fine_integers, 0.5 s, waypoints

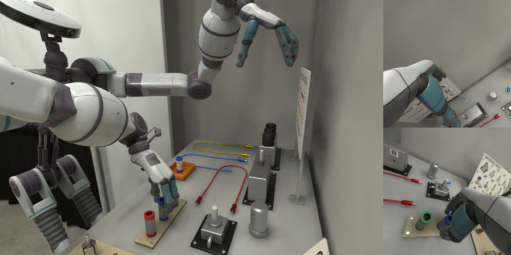R 579 -36 927, 0 0 -100, 94 -35 0, 44, tips 21 26 153, 30 90 154, 6 90 154. L 819 204 1333, 0 0 -100, -100 0 0, 119, tips 22 14 152, 30 -130 154, 6 -130 154. Base. Camera 940 -489 1334, -46 84 -29, 88 47 -4
57865,-3583,92690,-25795,-17900,-47,4372,2136,2592,15324,2956,8977,15420,588,9032,15439,81893,20403,133333,-22190,22226,44,11900,2154,1362,15192,2991,-12962,15359,581,-13015,15447,0,0,0

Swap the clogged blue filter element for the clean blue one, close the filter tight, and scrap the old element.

57865,-3583,92090,-25757,-17927,40,2764,2153,3424,15324,2953,8274,15421,591,8049,15440,81846,20483,133333,-22206,22198,-67,11900,2154,1362,15192,2990,-12958,15361,581,-13009,15449,-51,15,-1
